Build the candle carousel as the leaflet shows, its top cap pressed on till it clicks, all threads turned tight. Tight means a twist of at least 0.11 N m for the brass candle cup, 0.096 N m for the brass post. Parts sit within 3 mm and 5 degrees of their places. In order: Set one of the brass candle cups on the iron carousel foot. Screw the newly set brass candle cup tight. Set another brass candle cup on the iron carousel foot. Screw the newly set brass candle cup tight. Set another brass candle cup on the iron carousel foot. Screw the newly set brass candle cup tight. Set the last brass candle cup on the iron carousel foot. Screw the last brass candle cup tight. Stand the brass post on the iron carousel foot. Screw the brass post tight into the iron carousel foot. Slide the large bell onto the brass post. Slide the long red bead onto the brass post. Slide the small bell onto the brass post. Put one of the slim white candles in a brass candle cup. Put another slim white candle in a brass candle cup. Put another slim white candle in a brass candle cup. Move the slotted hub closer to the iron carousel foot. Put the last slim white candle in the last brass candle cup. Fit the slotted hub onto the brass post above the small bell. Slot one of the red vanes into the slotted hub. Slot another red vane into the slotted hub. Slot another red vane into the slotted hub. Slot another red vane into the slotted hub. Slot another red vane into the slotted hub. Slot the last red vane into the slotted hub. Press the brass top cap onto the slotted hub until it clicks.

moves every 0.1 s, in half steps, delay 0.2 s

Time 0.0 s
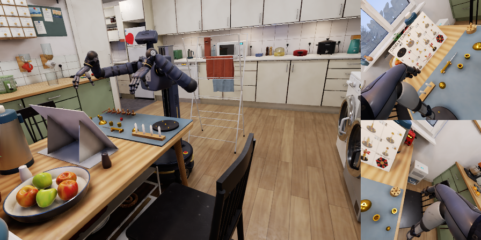C520 R324559625500600500426500433096t515488623i521606624m504606625r487607622l472604602e322550709 L434561564500600500574500567096t515512623i521394624m504394625r487393622l472396602e511566593

hold
R500496500 L500496500
R500488500e500488500 L500488500e500488500
R500474500e500474500 L500474500e500474500
R499462502e500462500 L499462502e500462500
R501454503e500456500 L501454503e498456499
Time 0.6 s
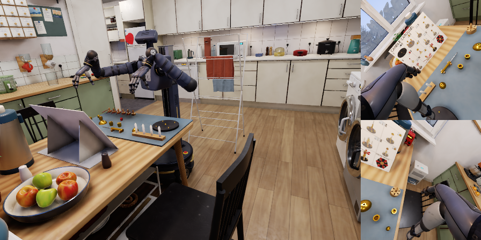C520 R324557625500600500426500433096t515488623i521606624m504606625r487607622l472604602e322549709 L434559564500600500574500567096t515512623i521394624m504394625r487393622l472396602e511565593

R500446500e501450498 L500444500e499448497
R500446500e501450498 L500446500e499448497
R500456500e500458500 L500456500e500456500
R500458500e500458500 L500458500e500458500
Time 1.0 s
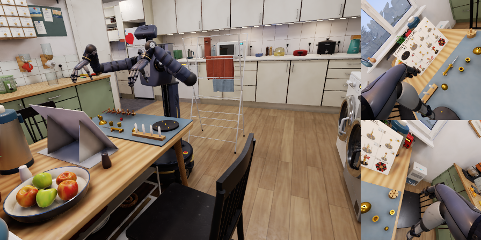C520 R324547625500600500426500433096t515488623i521606624m504606625r487607622l472604602e322540709 L434548564500600500574500567096t515512623i521394624m504394625r487393622l472396602e511555592

R500460500e500458500 L500460500e500460500
R500462500e500462500 L500462500e500462500
R499460502e500462500 L499462502e500462500
R499460502e500462500 L500460500e500462500
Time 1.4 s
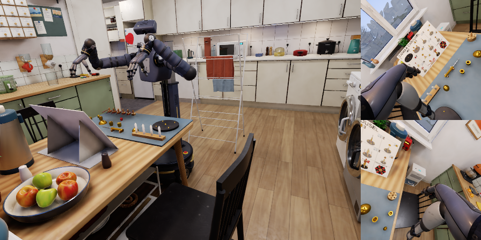C520 R324538625500600500426500433096t515488623i521606624m504606625r487607622l472604602e322530709 L434540564500600500574500567096t515512623i521394624m504394625r487393622l472396602e511546592

R500462500e500462500 L500460500e500462500
R500462500e500462500 L500460500e500462500
R500462500e500460500 L500462500e502460501
R502462501e499460502 L500462500e502462501
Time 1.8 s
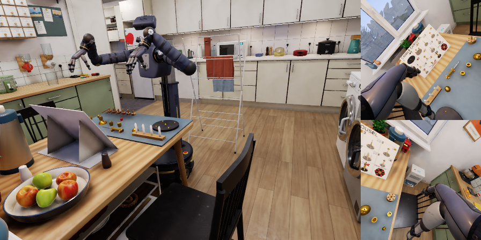C520 R324530625500600500426500433096t515488623i521606624m504606625r487607622l472604602e322522709 L434531564500600500574500567096t515512623i521394624m504394625r487393622l472396602e511537592

R502460501e500460500 L499460502e500462500
R499460502e500462500 L499460502e500462500
R499464502e499464502 L500466500e501464503
R500474500e498468503 L500474500e503470504
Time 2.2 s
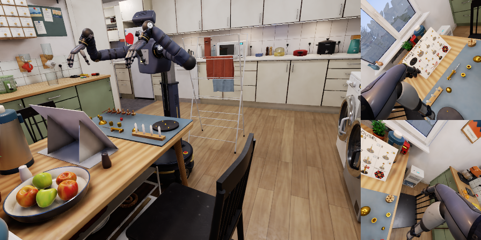C520 R324521625500600500426500433096t515488623i521606624m504606625r487607622l472604602e322514709 L434523564500600500574500567096t515512623i521394624m504394625r487393622l472396602e511529592

R500486500 L500486500
hold
hold
L500498500
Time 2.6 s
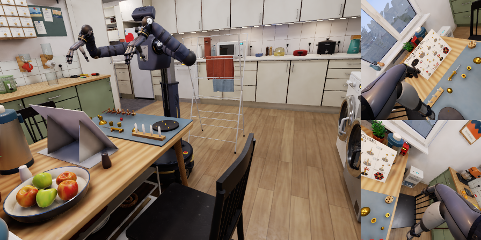C520 R324517625500600500426500433096t515488623i521606624m504606625r487607622l472604602e322508709 L434519564500600500574500567096t515512623i521394624m504394625r487393622l472396602e511523593

hold
hold
B500500497
B500500489
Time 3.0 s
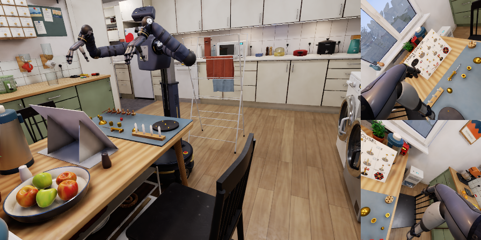C520 R324517625500600500426500433096t515488623i521606624m504606625r487607622l472604602e322508709 L434519564500600500574500567096t515512623i521394624m504394625r487393622l472396602e511523593

B500500477
L496498503 B500500466
R495500504 B500500456
B500500446
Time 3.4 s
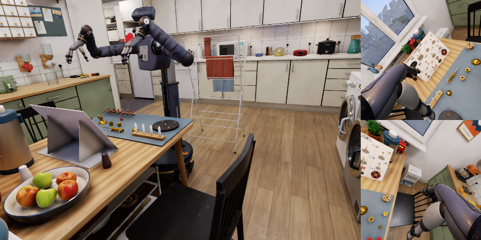C520 R321517630500600500423500436096t515488623i521606624m504606625r487607622l472604602e322508713 L428519565500600500577500564096t515512623i521394624m504394625r487393622l472396602e507523591

B500500438
L497500501 B500500431
R499500502 B500500426
B500500422
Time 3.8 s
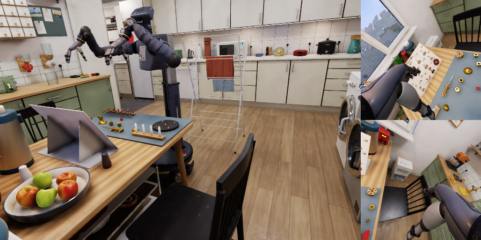C520 R308517653500600500414500449096t515488623i521606624m504606625r487607622l472604602e323508732 L403519570500600500586500551096t515512623i521394624m504394625r487393622l472396602e487523583

R500500504 B500500420
L501498503 B500500419
B500500420
B500500423
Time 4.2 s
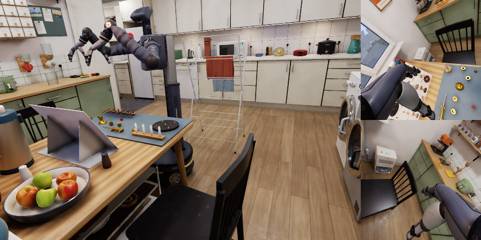C520 R297517687500600500404500471096t515488623i521606624m504606625r487607622l472604602e330508760 L370519584500600500596500529096t515512623i521394624m504394625r487393622l472396602e456523577

B500500427
R501498498 B500500433
B500500440
B500500449
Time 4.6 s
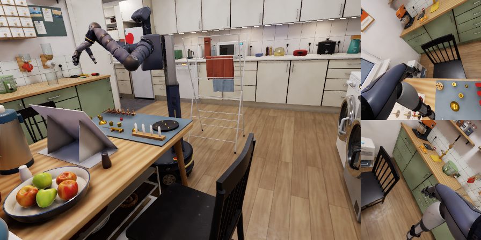C520 R294517721500600500400500493096t515488623i521606624m504606625r487607622l472604602e343508786 L342519605500600500600500507096t515512623i521394624m504394625r487393622l472396602e424523579

B500500458
L502500497 B500500469
R500500496 B500500480
L502500497
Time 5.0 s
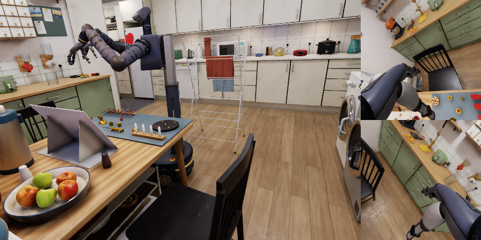C520 R296517743500600500400500507096t515488623i521606624m504606625r487607622l472604602e355508801 L328518621500600500600500493096t515512623i521394624m504394625r487393622l472396602e403523584

R500500496 L502500497 B508500499
B523500501
L496502500 B539500500
R485508503 B549500500
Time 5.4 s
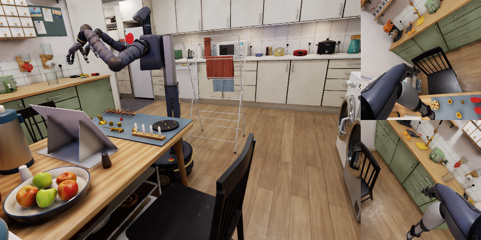C520 R296516746500600500400500509096t515488623i521606624m504606625r487607622l472604602e357508804 L325518623499600500600501491096t515512623i521394624m504394625r487393622l472396602e397523586

B551500501
B546500501
B534500500
B517500500
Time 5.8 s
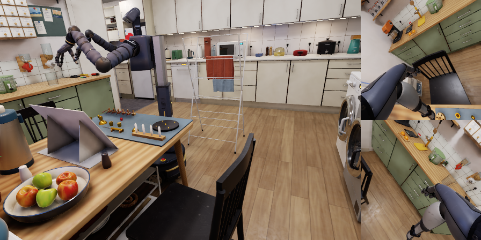C520 R273518748501600500400501510096t515488623i521606624m504606625r487607622l472604602e338508806 L302519626500600500600500491096t515512623i521394624m504394625r487393622l472396602e379523587

B504500505
B499500516
B499500529
R497502496 L498502495 B499500542
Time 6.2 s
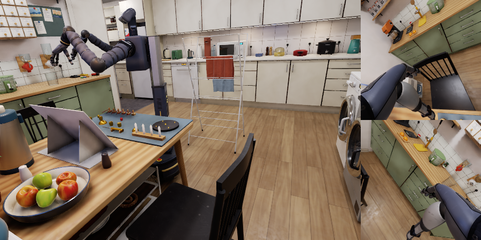C520 R268517747500600500400500509096t515488623i521606624m504606625r487607622l472604602e329508806 L298519625500600500600500491096t515512623i521394624m504394625r487393622l472396602e370523588

R494504494 B500500553
R498500495 B500500563
L505498498 B500500570
B500500575
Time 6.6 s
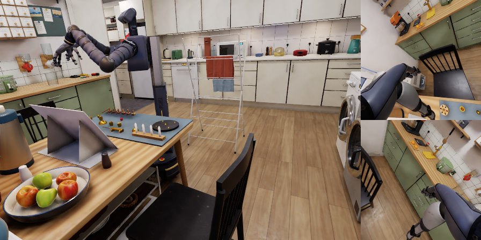C520 R265517727500600500400500495096t515488623i521606624m504606625r487607622l472604602e320508796 L311519610500600500600500505096t515512623i521394624m504394625r487393622l472396602e386523583

R503498499 B500500577
B500500577
B500500575
B500500572
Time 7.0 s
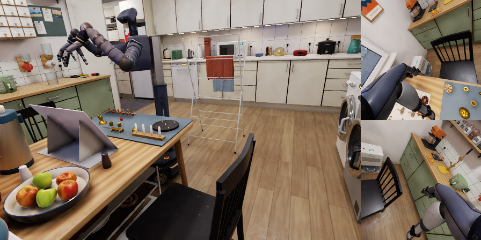C520 R268517692500600500404500473096t515488623i521606624m504606625r487607622l472604602e305508772 L339518589500600500596500527096t515512623i521394624m504394625r487393622l472396602e416523580

B500500565
B500500556
B500500545
L496498503 B500500534
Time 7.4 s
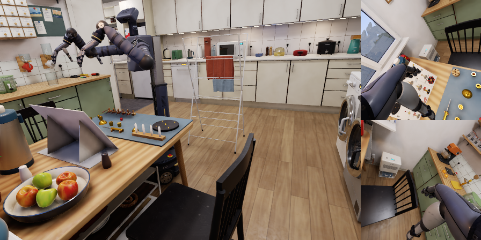C520 R277517662500600500411500454096t515488623i521606624m504606625r487607622l472604602e297508747 L367519575500600500589500546096t515512623i521394624m504394625r487393622l472396602e446523582

R497500505 B500500521
L496500503
R497500505 L496500503
hold
